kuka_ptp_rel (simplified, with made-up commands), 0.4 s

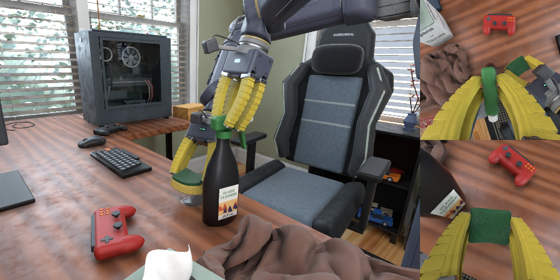R joints 76 55 -116 105 -138 26 23, 580 -264 62, 42 41 -81, 71 -71 0, 74. L joints 89 -7 -102 93 103 -105 150, 529 -160 225, 33 9 -94, 24 -97 0, 24. Camera 729 346 355, -29 -91 -29, -95 30 3

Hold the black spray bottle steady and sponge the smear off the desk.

R: PTP_REL {A1 -0.72, A2 0.07, A3 -0.46, A4 0.33, A5 0.30, A6 -1.47, A7 -1.45}
R: GRIP(72.1)
L: GRIP(16.0)
